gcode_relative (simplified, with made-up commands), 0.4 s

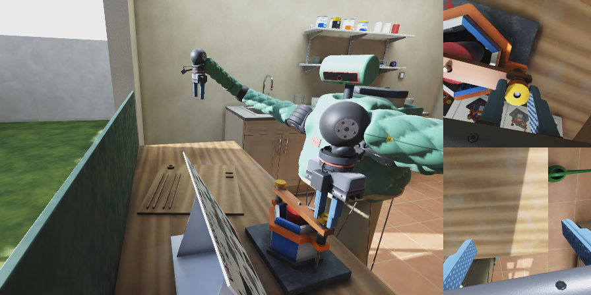R 568 -557 1175, 0 0 -100, 0 -100 0, 110. L 599 459 1036, 0 0 -100, 2 100 0, 27. Camera 991 786 1344, -37 -87 -32, -92 38 3

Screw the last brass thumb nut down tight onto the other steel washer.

T2 G91 G1 X0.0 Y0.0 Z0.0 A-0.1 B0.1 C-22.5 S0.0
